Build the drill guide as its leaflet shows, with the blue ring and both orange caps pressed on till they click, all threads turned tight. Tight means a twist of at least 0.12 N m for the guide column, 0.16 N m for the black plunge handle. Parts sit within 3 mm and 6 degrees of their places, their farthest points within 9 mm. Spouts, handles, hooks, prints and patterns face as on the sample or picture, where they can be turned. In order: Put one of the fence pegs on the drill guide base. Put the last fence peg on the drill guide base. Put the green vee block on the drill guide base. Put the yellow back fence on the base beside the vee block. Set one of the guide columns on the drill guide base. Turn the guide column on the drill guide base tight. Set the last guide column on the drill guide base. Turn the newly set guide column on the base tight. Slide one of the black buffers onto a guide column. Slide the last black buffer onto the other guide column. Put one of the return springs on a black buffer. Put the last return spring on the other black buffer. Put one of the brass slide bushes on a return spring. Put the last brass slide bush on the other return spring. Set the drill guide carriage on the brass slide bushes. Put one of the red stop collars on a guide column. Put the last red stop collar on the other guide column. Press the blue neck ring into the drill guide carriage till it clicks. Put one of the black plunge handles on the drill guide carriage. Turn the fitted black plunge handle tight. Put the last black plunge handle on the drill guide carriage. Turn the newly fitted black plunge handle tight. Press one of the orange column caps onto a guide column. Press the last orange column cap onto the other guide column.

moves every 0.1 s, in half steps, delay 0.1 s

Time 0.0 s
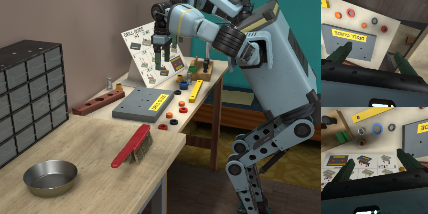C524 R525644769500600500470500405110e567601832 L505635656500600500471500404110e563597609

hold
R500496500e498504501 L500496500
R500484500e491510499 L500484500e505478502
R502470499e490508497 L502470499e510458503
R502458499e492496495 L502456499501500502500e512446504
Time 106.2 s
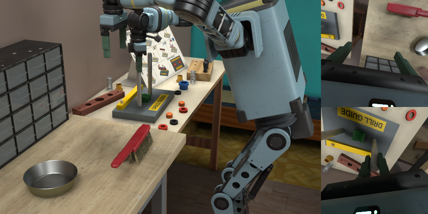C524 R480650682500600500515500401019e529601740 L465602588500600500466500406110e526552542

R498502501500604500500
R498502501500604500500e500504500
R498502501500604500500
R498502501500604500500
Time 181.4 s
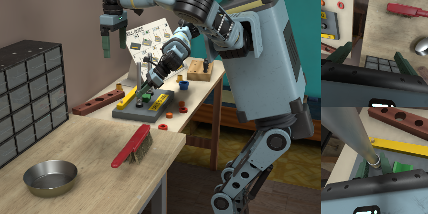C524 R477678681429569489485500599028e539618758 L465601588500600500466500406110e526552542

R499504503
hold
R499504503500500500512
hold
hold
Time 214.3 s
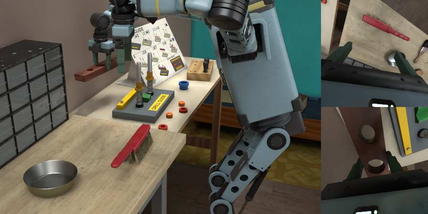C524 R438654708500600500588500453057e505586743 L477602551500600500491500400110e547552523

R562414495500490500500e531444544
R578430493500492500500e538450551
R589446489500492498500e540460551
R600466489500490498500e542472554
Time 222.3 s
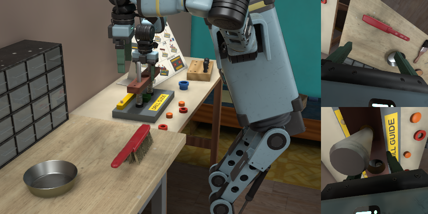C524 R487667703500600500596500471057e519584767 L477602551500600500491500400110e547552523

hold
hold
hold
R500496500
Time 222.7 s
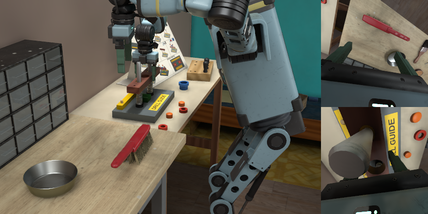C524 R487667703500600500596500471068e519584767 L477602551500600500491500400110e547552523

R502476500
R508454497502502500500
R530452485512510496500
R559464475521522491500e480460460
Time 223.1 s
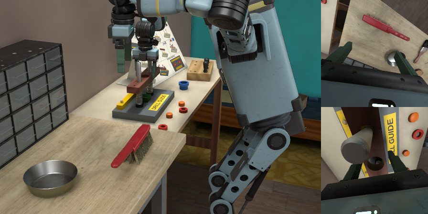C524 R488661703501600501595500470068e519580767 L477601551500600500491500400110e547552523

R580480466530532485500e464464437
R590494465536538483497e455472416
R594506464537540478500
R594514464535540475497
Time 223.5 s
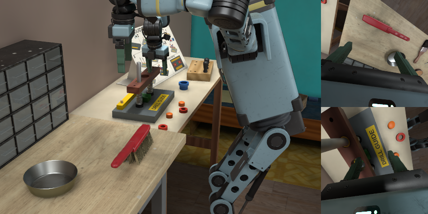C524 R503657697511597519587499451065e513575755 L477602551501600500491500400110e547552523

R590530465532540473500
R580546466530538471500e462546423
R563566473521528479500
R543580479512518486500
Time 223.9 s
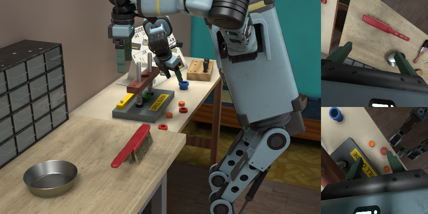C524 R522663689538586536569500428062e504580738 L477602551500600500491500400110e547552523

R525590488
R511594494
R504582497e497552478
R502564500e499540482
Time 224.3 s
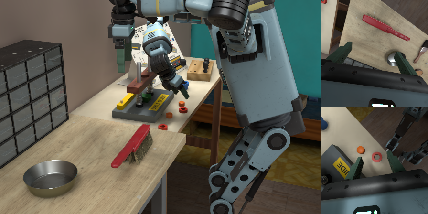C524 R529682686546581537563500422062e501595730 L477601551500600500491500400110e547552523

R500536500e499520490
R500514500500500500500e499510496
hold
hold
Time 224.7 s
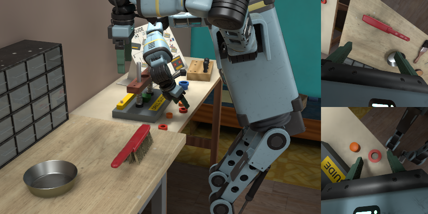C524 R529691686546581537563500423062e501601728 L477602551501600500491500400110e547552523

R507516505
R512530510
R514534512
R509530509
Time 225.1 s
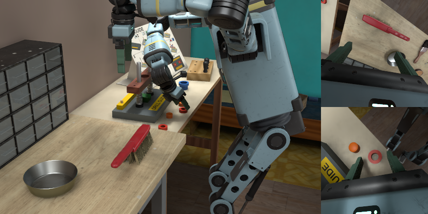C524 R531695687546581537563500423062e501604728 L477602551500600500491500400110e547552523

R505518505
hold
R500500500
R500500500500500500497
hold
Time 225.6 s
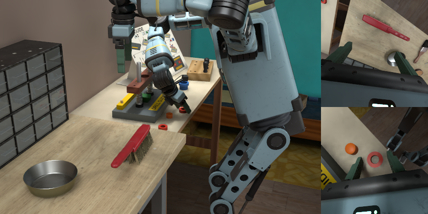C524 R531698688546581537563500423062e501605728 L477602551500600500491500400110e547552523

hold
R500500500500500500497
hold
R500500500500500500497
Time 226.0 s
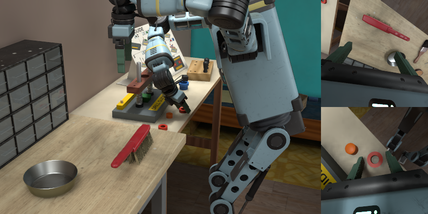C524 R531698688546581537563500423056e501605728 L477602551500600500491500400110e547552523

hold
R500500500500500500497
hold
R500500500500500500497
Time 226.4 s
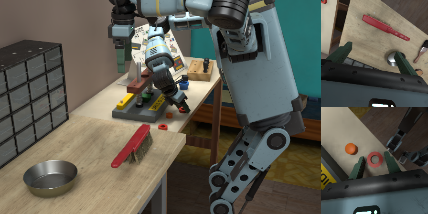C524 R531698688546581537563500423050e501605728 L477602551500600500491500400110e547552523

hold
R500500500500500500497
hold
R500500500500500500497
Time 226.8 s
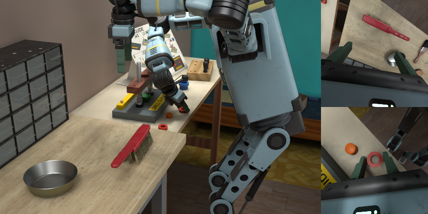C524 R532698688546581537563500423044e501605728 L477602551500600500491500400110e547552523

hold
R500500500500500500497
hold
R500500500500500500497
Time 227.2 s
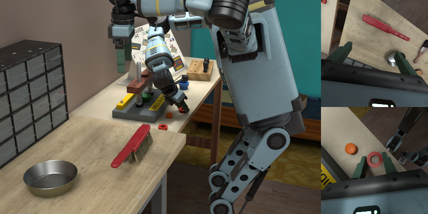C524 R531698688546581537563500423039e501605728 L477602551500600500491500400110e547552523

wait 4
R500474498500506500500
R502446498500514500500
R502420498500526500500e504442538
R501406496500534500500
